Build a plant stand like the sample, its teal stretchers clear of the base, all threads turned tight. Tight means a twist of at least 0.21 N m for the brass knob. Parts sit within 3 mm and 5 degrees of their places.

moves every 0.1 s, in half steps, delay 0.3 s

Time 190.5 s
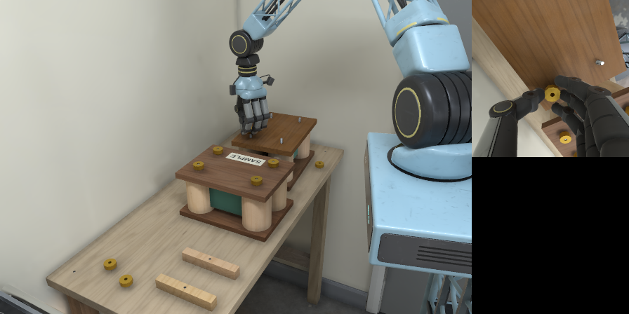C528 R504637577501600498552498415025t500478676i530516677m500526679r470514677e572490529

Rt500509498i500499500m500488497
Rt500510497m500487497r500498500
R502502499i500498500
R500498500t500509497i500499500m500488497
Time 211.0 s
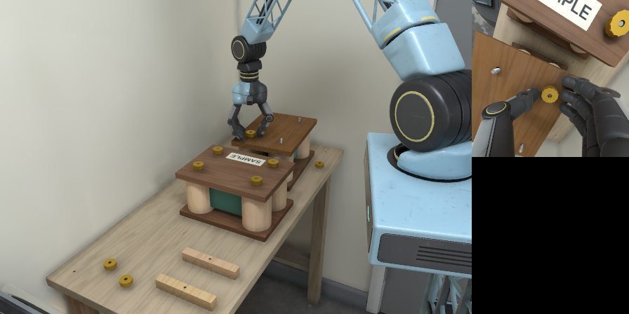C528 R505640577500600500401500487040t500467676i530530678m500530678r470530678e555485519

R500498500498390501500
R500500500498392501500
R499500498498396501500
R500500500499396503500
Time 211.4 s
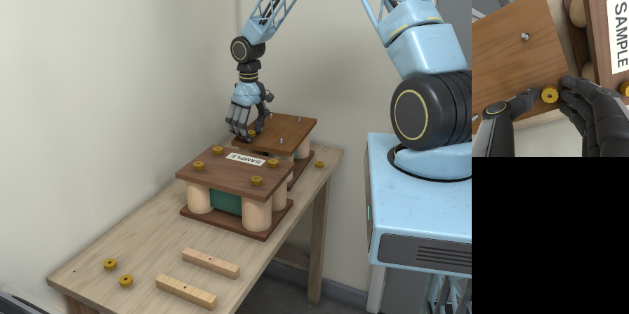C528 R505640576501600500439500421040t500467676i530530678m500530678r470530678e564487524

R500500500499396503500
R502502499498396501500
R499500498500398500500
R499500498498400501500e547530528
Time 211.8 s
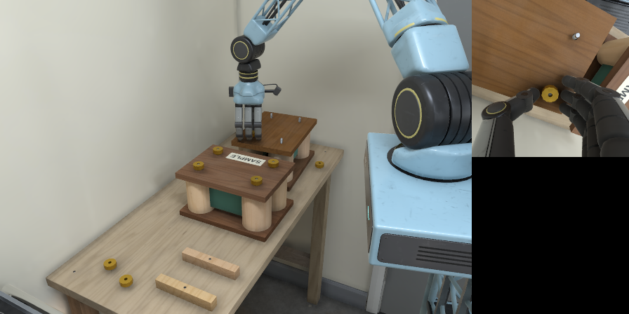C528 R505640576500600500519500402040t500467676i530530678m500530678r470530678e574491530

R500500500498414501500
R501500502500450500500
hold
hold
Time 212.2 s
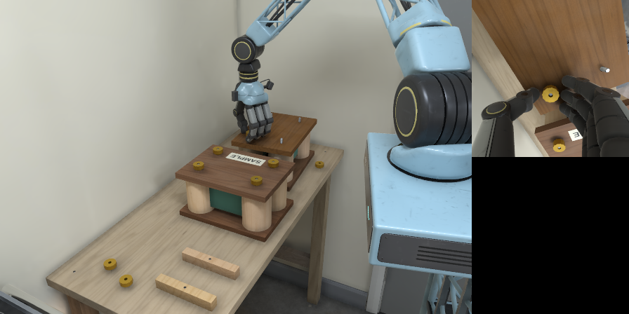C528 R505640576500600500573500431040t500467676i530530678m500530678r470530678e583497535

hold
R502502499498504501500t500503500i500498500m500497500r500498500
R501500497500508500500t500505500i500496500m500495500r500494500
R502500499500510500500t500505500m500495500r500496500
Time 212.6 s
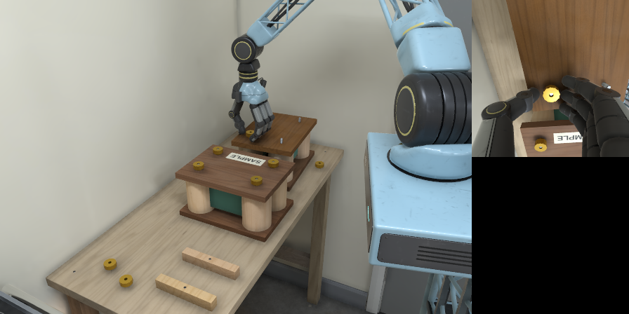C528 R505640576500600500582500442040t500467676i530530678m500530678r470530678e583497535

R500500500500514500500t500505500i500496500m500495500r500496500
R500500500500544500500t500505500i500496500m500495500r500496500
R499498498500578500500t500505500i500496500m500495500r500496500
R499498498502598499500t500501500i500496500m500499500r500496500
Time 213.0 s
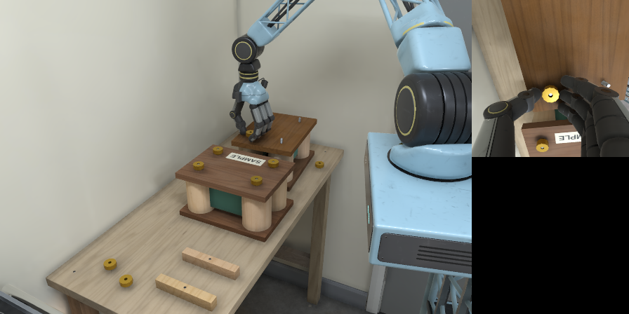C528 R505640576500600500578500438031t500471676i530526678m500526678r470526678e583496535

R500500500502602499500t500507497i500498499m500496498r500499499
R500500500502604499500t500516494i500495498m500491497r500495498
R502500499500604500500t500523491i500492497m500487496r500491497
R502498499500604500500m500487496
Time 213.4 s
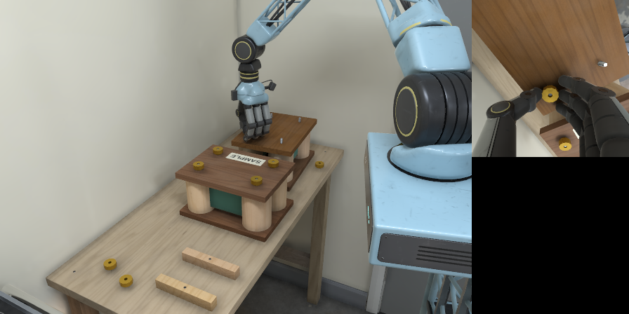C528 R505640576500600500526500403028t500473676i530522678m500525679r470522678e575491530

R501498497499606498500i500494498m500485495r500494498
R499498494501608497500t500518493m500484495e454484473
R499498494501608497500t500515495i500500501m500485496r500500501
R499498494502608499500t500513495i500502501m500488497r500502501
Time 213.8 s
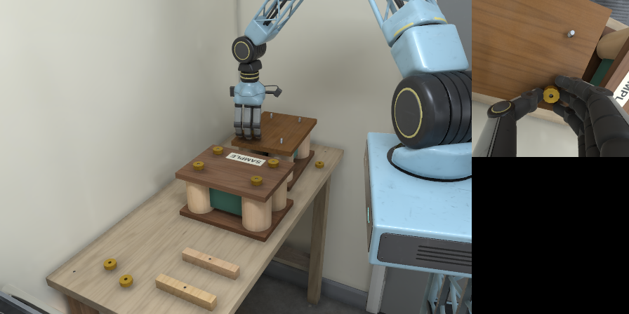C528 R506641577499600500454499411025t500477675i530515675m500525679r470514675e566488525

R499498494502610499500t500512496r500503501
R497498495501610497500t500511496i500502501m500489497r500503501
R497498495501610497500t500509497i500503501m500490498r500503501
R498498497501610497500m500489497
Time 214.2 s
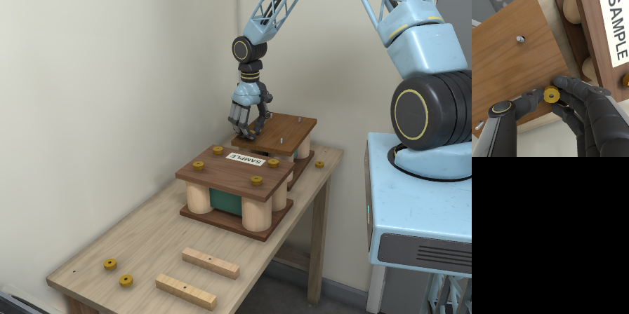C528 R506641577499600500405500469025t500477675i530515675m500525679r470514675e557485520

R498498497502612499500t500508497m500490497
R496498498500614500500r500501500
R497498499500614500500
R497498499501614497500t500509497
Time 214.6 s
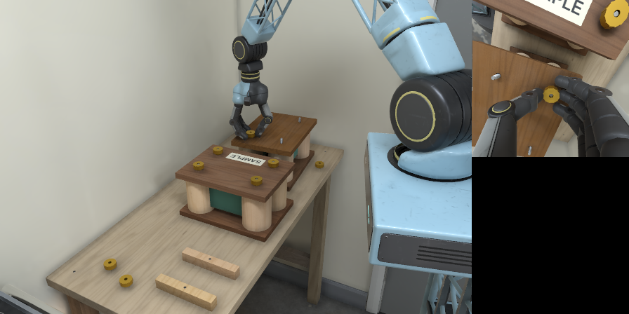C528 R506641576500600500411500546026t500476676i530517676m500525679r470517676e547483514

R497496499501614497500m500490497
R497496499501612497500t500511496m500489497
R498496501500610500500i500499500r500499500
R498496501502608499500
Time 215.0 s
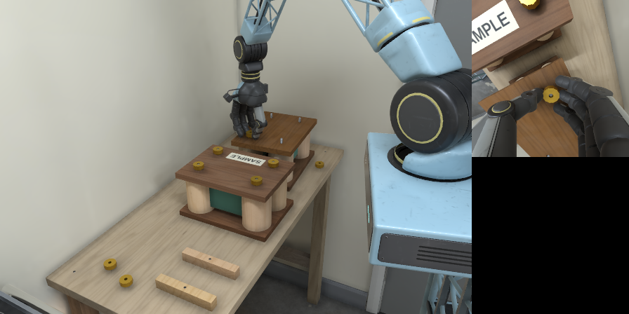C528 R506641576500600500462500593026t500476676i530518676m500525679r470518676e537484508

R500496500502608499500
R500496500502610499500
R501496502500610500500
R501496502500608500500
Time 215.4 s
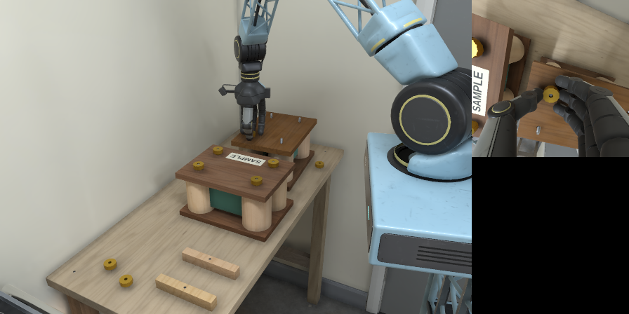C528 R505641576500600500547500588026t500476676i530517676m500525679r470517676e527486501

R501496502502606499500t500510497i500501500
R503496501501604497500t500509497r500501500
R503496501499604498500
R503496501500604500500m500490497
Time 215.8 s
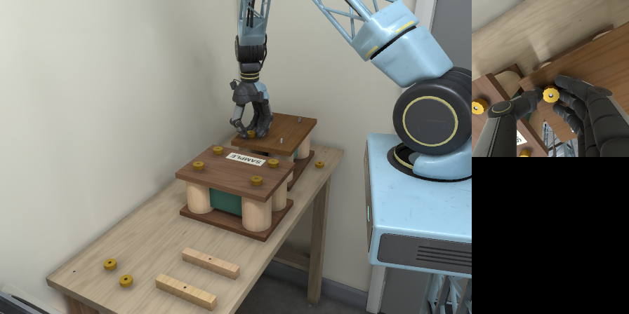C528 R505641576500600500595500530026t500476676i530517676m500525679r470517676e517489496

R503496501502602499500
R503496501502600499500
R503496501502600499500
R503496498500600500500
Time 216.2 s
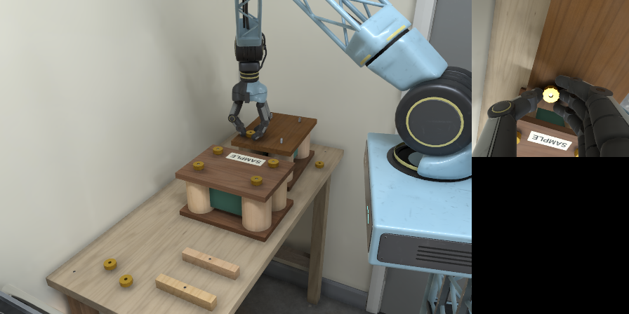C528 R505641576500600500594500467025t500475676i530518676m500524679r470517676e508494490

R503496498500600500500
R502496499499598498500
R502498499499596498500
R502498499502572499500
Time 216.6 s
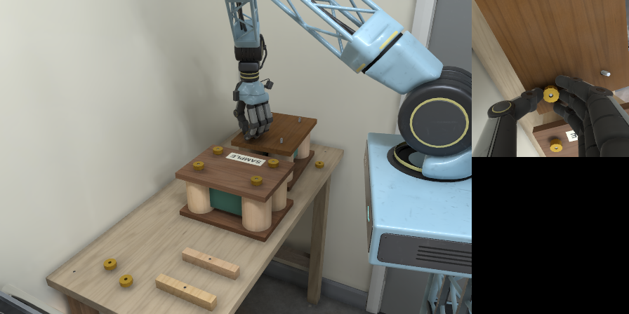C528 R505641576499600500542500409025t500476676i530518676m500524679r470518676e500500485

R503496498502536499500
R501496497
hold
hold
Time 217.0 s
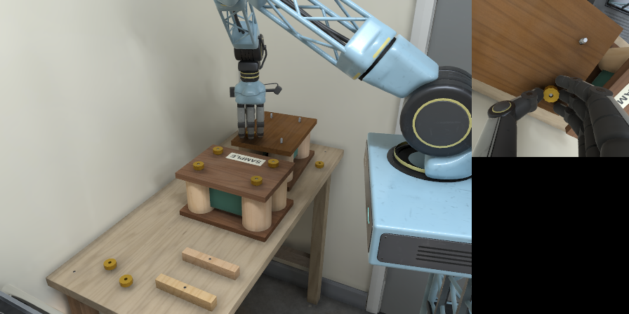C528 R506641576500600500494500400025t500476676i530518676m500525679r470518676e495505482

R502498499500496500500t500504499m500495499
R502498499500494500500t500499500m500501500
R502496499500492500500i500501500r500501500
R502498499500490500500t500499500m500501500
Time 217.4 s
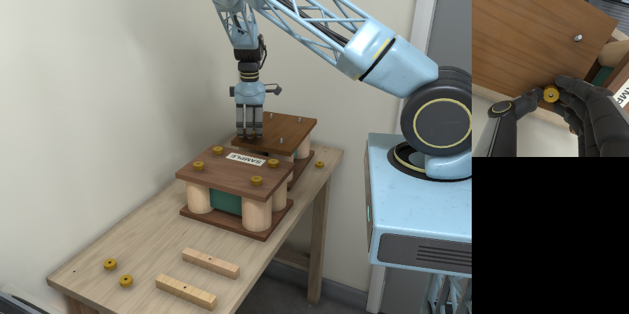C528 R506641576500600500494500400026t500476676i530518676m500525679r470518676e495505482

R502500499500470500500t500499500i500502500m500501500r500502500
R500500500500436500500t500499500i500503500m500502500r500503500
R500500500498412501500t500495499i500506500m500505499r500506500
R502500499498404501500t500493499i500509501r500509501
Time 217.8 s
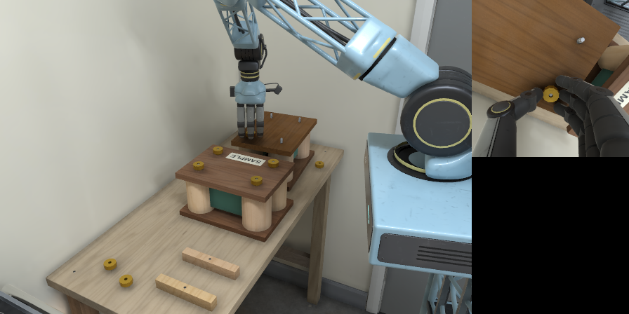C528 R506640576500600500504500400029t500474676i530519676m500526679r470518676e496504483

R500500500500402500500i500508501m500503499r500508501
R499500498500400500500t500497500i500506501r500506501
R500498500500400500500
R500498500498400501500i500502501r500502501
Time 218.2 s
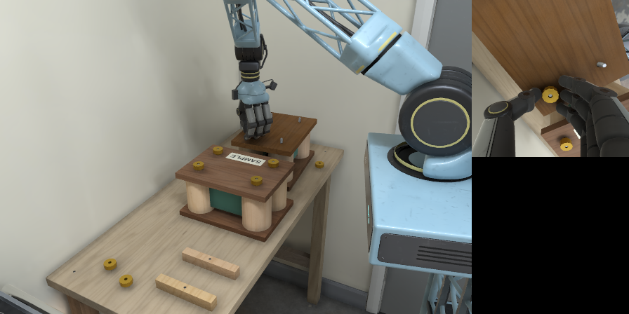C528 R506641576500600500564500423038t500468676i530526677m500530678r470526677e503497487

R500500500498398501500
R500500500498396501500
R502500499498396501500m500499500
R502500499498396501500
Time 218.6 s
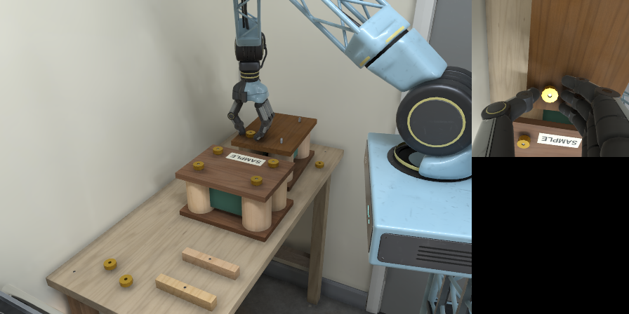C528 R506640576500600500600500494040t500468676i530530678m500531678r470530678e512492492

R499500498499396503500
R500500500501394502500
R500498500500392500500
R500498500498392501500
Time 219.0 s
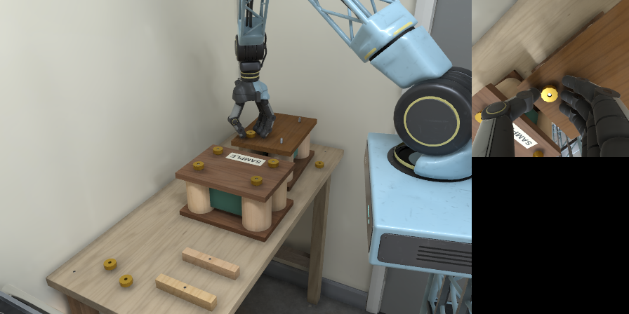C528 R506641576500600500578500563039t500468676i530530678m500530678r470530678e521488498

R499500498498392501500
R502500499498392501500
R501500497498390501500
R500500500498390501500
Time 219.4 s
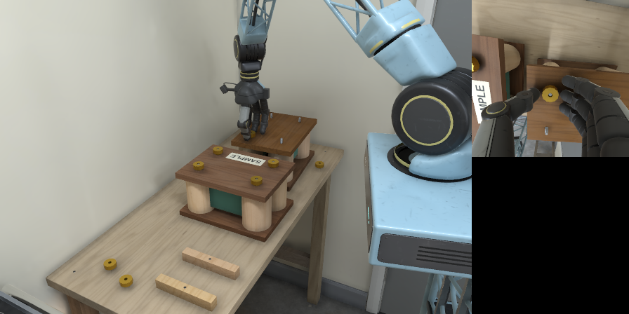C528 R506640576500600500521500598039t500468676i530530678m500530678r470530678e530485504

R500500500498388501500
R500500500498386501500
R499500498498386501500
R500500500498386501500
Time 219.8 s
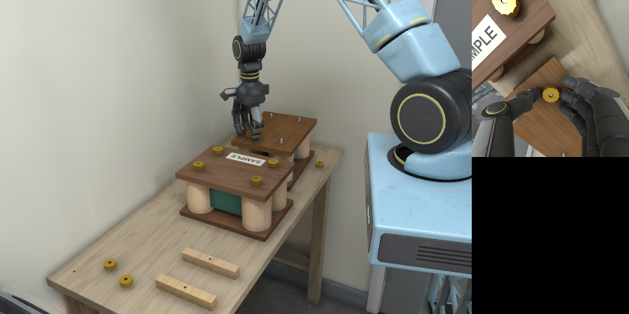C528 R506640576500600500437500578039t500468676i530530678m500530678r470530678e540483509

R500500500498388501500
R502500499498388501500
R500500500499390503500
R500500500499392503500
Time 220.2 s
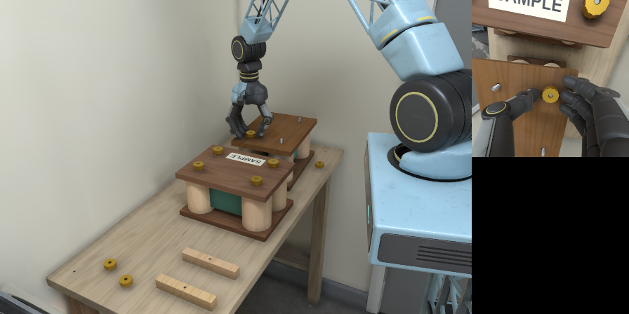C528 R505640576501600500400501508039t500468676i530530678m500530678r470530678e550484515

R500500500498392501500
R499500498498392501500
R499500498498392501500
R500500500500392500500
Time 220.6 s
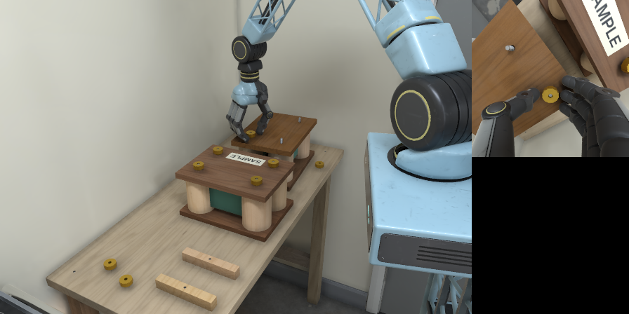C528 R505640576500600500424500436039t500468676i530530678m500530678r470530678e559485521

R500500500501394502500
R499500498498396501500e554522529
R502500499498396501500
R500502500498396501500
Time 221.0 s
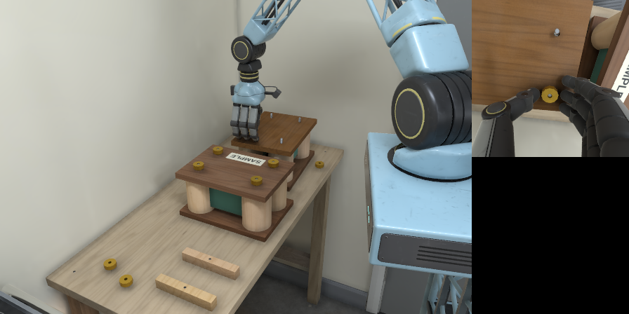C528 R505640576500600500480500402039t500468676i530530678m500530678r470530678e568488526

R497500499499398503500
R499500498498400501500
R501500502500412500500
R500502500500448500500
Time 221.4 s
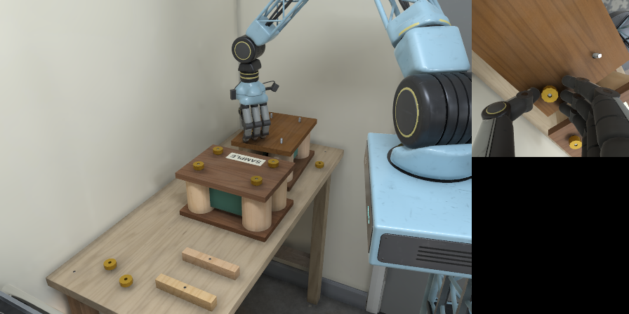C528 R505640576500600500551500414039t500468676i530530678m500530678r470530678e579494532

hold
R499498498500498500500
hold
hold
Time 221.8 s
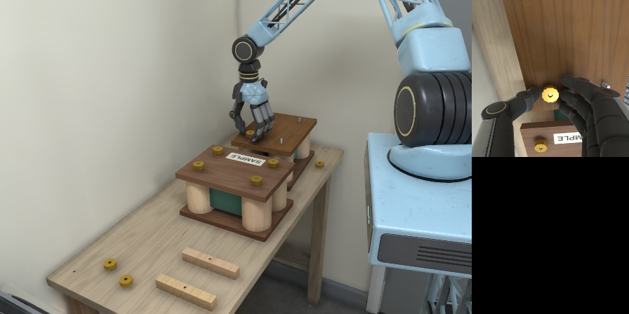C528 R505640576500600500581500442039t500468676i530530678m500530678r470530678e583497535

R502500499500504500500t500502500i500497500m500498500r500497500
R501500502500508500500t500505500i500495500m500495500r500495500
R501500502500508500500i500495500r500495500
R500500500500514500500t500505500i500495500m500495500r500495500
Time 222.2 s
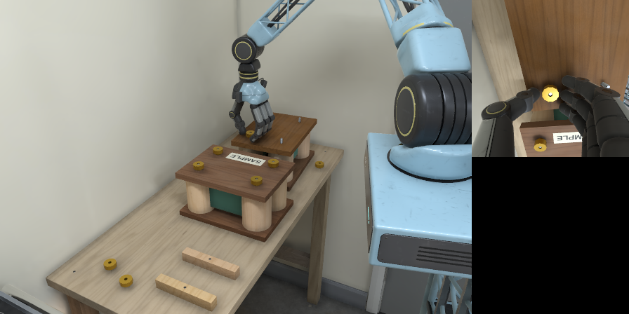C528 R505640576500600500581500441037t500468676i530529678m500529678r470529678e583496535

R500500500500544500500t500505500i500495500m500495500r500495500
R499500498500578500500t500505500i500496500m500495500
R500498500502598499500t500505498i500498499m500498499r500498499
R502500499502602499500t500514495i500494498m500492497r500494498
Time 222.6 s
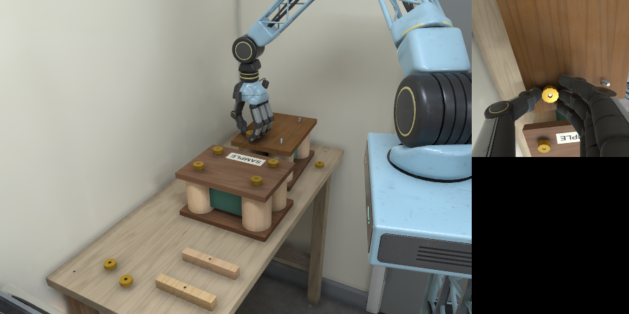C528 R506640576500600500571500430028t500473676i530524678m500524678r470524678e581495534

R500500500502604499500t500522491i500490496m500488495r500490496
R502498499500604500500t500520492i500492497m500488496r500492497
R501498497500604500500t500519493i500493498m500486496r500493498e462482478
R500498496502604499500t500517494i500497500r500497500
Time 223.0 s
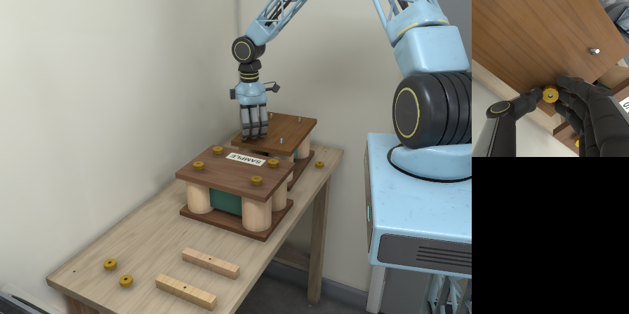C528 R505641577500600500508500400025t500476675i530518676m500524678r470518676e572490529

R500496496501606497500t500514495i500500501m500486496r500500501
R499496494501608497500t500512496i500502501m500488497r500502501
R500498496502610499500t500510496i500503501m500490497r500503501
R498498497502610499500t500508497i500503501m500491498r500503501
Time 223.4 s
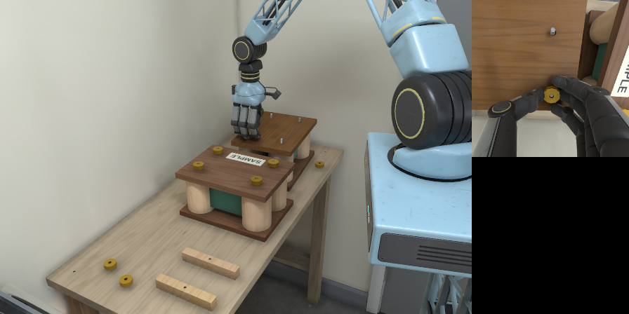C528 R506641577500600500438500421024t500477675i530512675m500525678r470512675e564487524

R498498497500612500500t500507498i500503501r500503501
R498498497500612500500t500506498i500503501m500490498r500503501
R499498498501614497500m500491498
R499498498501614497500
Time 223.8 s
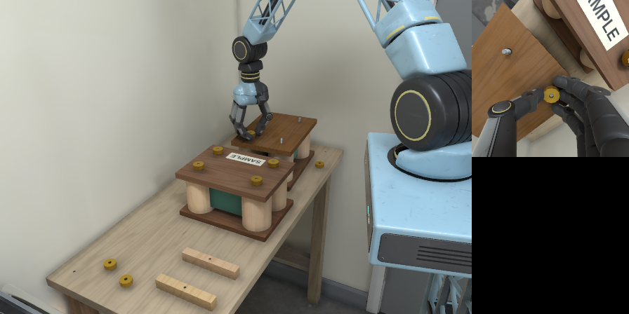C528 R506641576499600500400499498025t500476676i530515676m500525678r470515676e554484518

R499498498501614497500t500507498m500490497
R500498500502612499500
R500498500502612499500
R500498500502614499500
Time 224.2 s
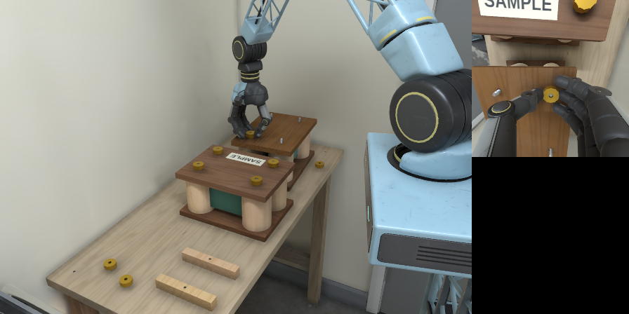C528 R506641576500600500423500564025t500476676i530517677m500525679r470516677e544483512

R500498500500614500500
R500498500499614498500
R501496502501612497500
R501496502501608497500
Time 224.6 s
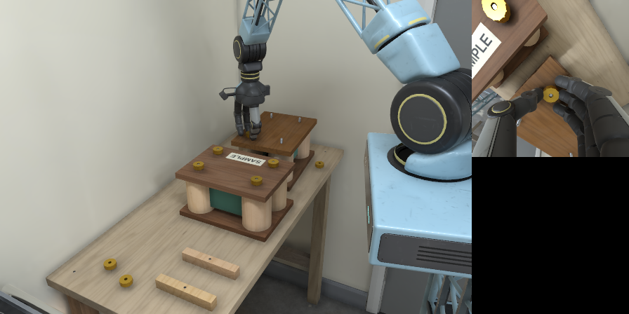C528 R505641576499600500503500600025t500475676i530517677m500524679r470517677e534484506

R503496501502608499500
R503498501502608499500m500492497
R503498501502608499500m500492498
R502496499502604499500e460514475
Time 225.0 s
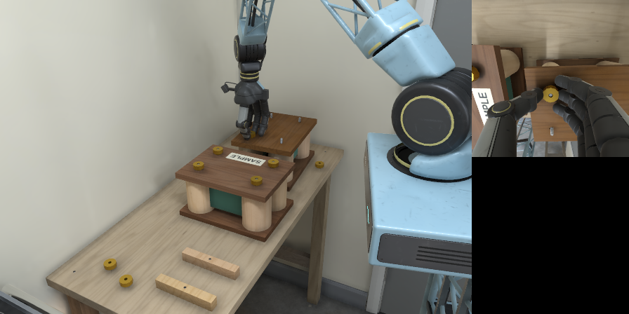C528 R505641576500600500565500576025t500475676i530517677m500524678r470517677e524487500

R503496501502604499500
R503496501502604499500t500507498
R503496501500604500500m500493498
R503498501500602500500
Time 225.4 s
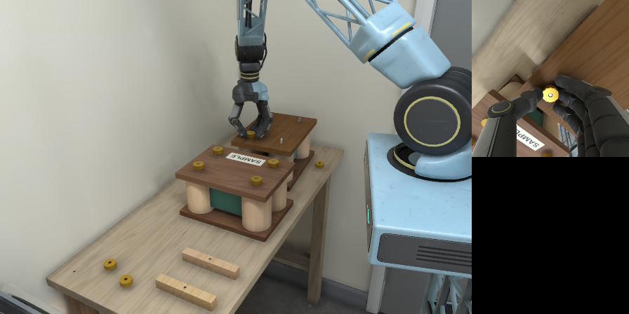C528 R505641576500600500599500511025t500475676i530517677m500524679r470517677e515490494

R503498501500598500500t500507498i500501501
R502498499501570497500m500494498r500501501
R502498499499532498500t500506498
R503498501500508500500
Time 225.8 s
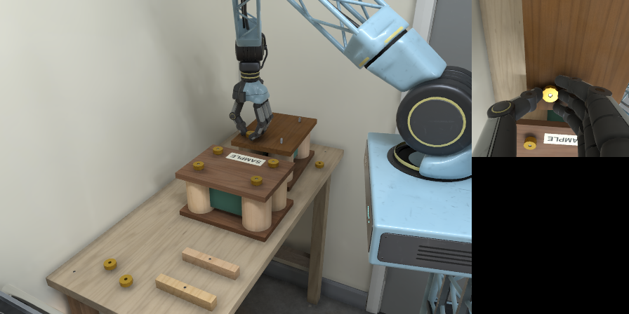C528 R506641576499600500582501442025t500475676i530517677m500524679r470517677e506495489

Rt500505498i500501500m500494498r500501500
R502498499t500504499m500495499
R502498499500496500500t500502499m500498499
R500498500500494500500t500501500i500499500m500501500
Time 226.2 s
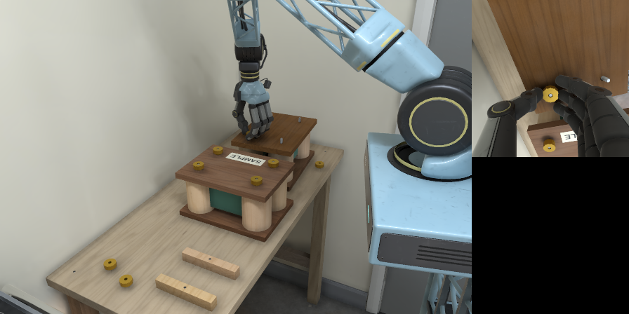C528 R506640576500600500572500431026t500474676i530518678m500524679r470518677e504496488

R500498500500492500500t500499500i500501500
R498498501500490500500m500501500r500501500
R500500500500466500500t500499500i500502500m500501500r500502500
R500500500500432500500t500498500i500503500m500502500r500503500
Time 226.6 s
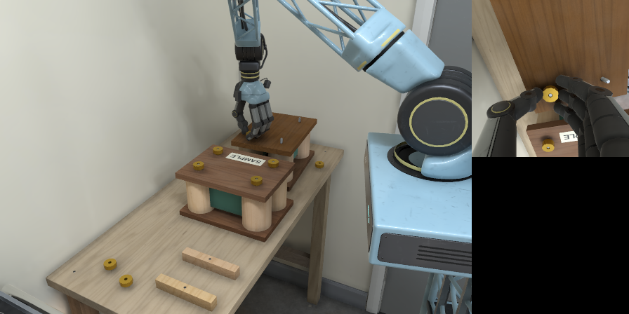C528 R506640576500600500574500433028t500474677i530518677m500525679r470518677e505496488

R502500499500408500500t500494499i500507500m500505499r500507500
R499500498500398500500t500494499i500510500m500506499r500510500
R499500498498396501500m500503499
R500500500498396501500t500498500r500505501
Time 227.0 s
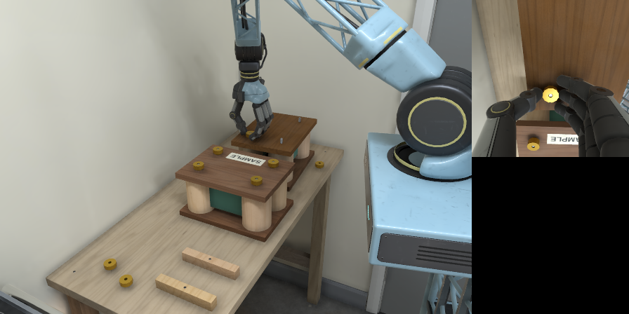C528 R506640577500600500597500477034t500471676i530523678m500528679r470523677e510493491

R503500501498394501500r500502501
R502500499500392500500
R501500497500392500500
R499500498498394501500
